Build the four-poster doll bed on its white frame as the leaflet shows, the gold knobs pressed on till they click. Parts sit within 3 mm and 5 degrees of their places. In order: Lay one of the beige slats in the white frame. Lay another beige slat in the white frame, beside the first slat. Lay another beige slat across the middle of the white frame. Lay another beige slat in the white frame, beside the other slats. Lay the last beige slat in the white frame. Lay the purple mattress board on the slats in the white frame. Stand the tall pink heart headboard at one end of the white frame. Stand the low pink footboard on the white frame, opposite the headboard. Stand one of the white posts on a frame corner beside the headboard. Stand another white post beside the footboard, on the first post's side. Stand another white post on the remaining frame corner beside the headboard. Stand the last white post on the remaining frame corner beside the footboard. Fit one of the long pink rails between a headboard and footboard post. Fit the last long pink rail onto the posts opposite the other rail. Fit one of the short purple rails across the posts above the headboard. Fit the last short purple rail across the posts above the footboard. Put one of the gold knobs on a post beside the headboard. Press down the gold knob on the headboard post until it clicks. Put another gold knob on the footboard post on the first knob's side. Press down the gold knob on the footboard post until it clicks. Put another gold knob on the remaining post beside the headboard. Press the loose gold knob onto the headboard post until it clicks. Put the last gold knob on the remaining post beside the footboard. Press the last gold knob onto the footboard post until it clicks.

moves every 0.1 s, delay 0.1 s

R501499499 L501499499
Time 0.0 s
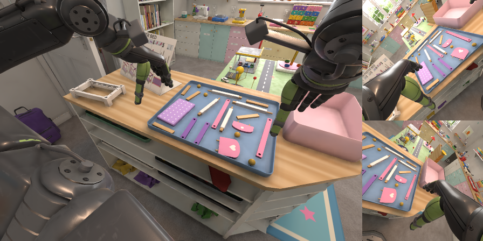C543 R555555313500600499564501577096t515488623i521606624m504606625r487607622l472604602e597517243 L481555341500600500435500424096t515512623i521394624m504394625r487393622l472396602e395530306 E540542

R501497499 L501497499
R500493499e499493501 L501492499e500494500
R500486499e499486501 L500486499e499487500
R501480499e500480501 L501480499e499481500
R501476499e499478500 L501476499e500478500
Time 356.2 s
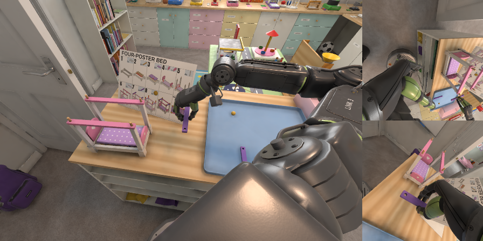C550 R501606347500600500401500513015t515530624i524560625m507561625r490542556l478542551e596559323 L385591274583518553522403498096t515512623i521394624m504394625r487393622l472396602e378535179 E463549

R453478512
R454477509500499500500
R454476507
R454475505
R454474502
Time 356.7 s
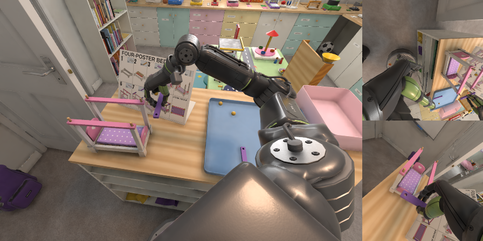C550 R475594354501600499401501512015t515530624i524560625m507561625r490542556l478542551e567575339 L385591274583518553522402498096t515512623i521394624m504394625r487393622l472396602e378535178 E463549

R455473499t502512496m499494497r499501499
R456472498501499501500
R456472497
R456472496
R456472496
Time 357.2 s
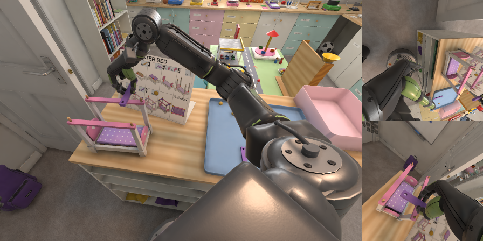C550 R450580354500600500401500510015t515530624i524560625m506560625r489543556l478542551e538569345 L385591274583518553522402498096t515512623i521394624m504394625r487393622l472396602e379535178 E463549

R456471496500499500500
R457472496
R457472496
R456475496501500501500
R455480496
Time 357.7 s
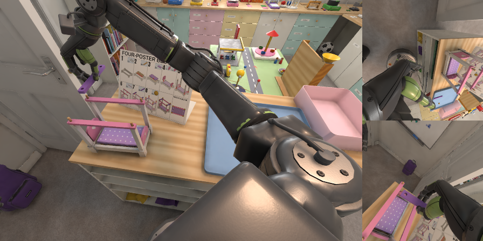C550 R425565352501600499400501509015t515530624i524560625m506560625r489543556l478542551e512556342 L385591274583518553522402498096t515512623i521394624m504394625r487393622l472396602e379535178 E463549

R458498497501499501500
R464519498
R477537499
R491547500e499525500
R499548501
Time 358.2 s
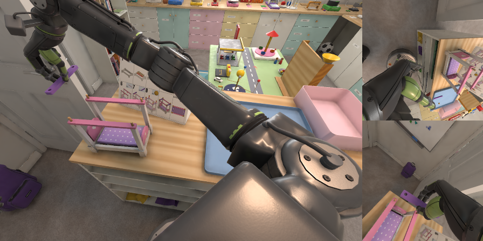C549 R404569351501600500400501508015t515530624i524560625m506560625r489543556l478542551e494551333 L385591274583517553522402498096t515512623i521394624m504394625r487393622l472396602e379535178 E463549

R502542501
R502533499
R502522499
R502512499
hold
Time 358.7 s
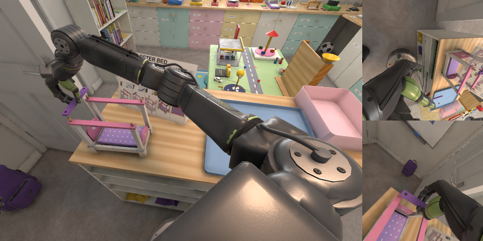C550 R403591351501600500400501509015t515530624i524560625m506560625r489543556l478542551e498564334 L385591274583518553522402498096t515512623i521394624m504394625r487393622l472396602e379535178 E463549

R502499500
hold
hold
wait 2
R503498499
Rt500512497m500495498
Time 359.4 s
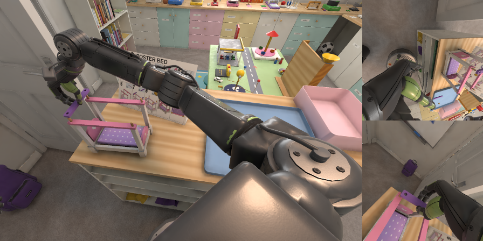C550 R403591351500600500400500509015t515530624i524560625m506560625r489543556l478542551e498564334 L385591274583517553522402498096t515512623i521394624m504394625r487393622l472396602e379535178 E463549

hold
R502499499
hold
R501499498500500501500
R500500496499501502500
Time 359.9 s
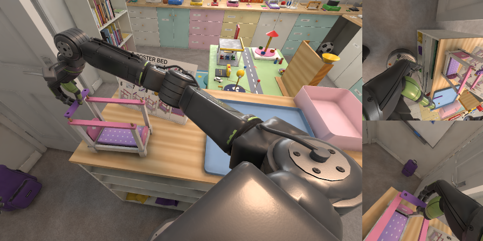C550 R403591351500600500400500509015t515530624i524560625m506560625r489543556l478542551e498564334 L385591274583518553522402498096t515512623i521394624m504394625r487393622l472396602e379535178 E463549

R500501495498501502500
R501501496
R502501498
R502502500
R501502500
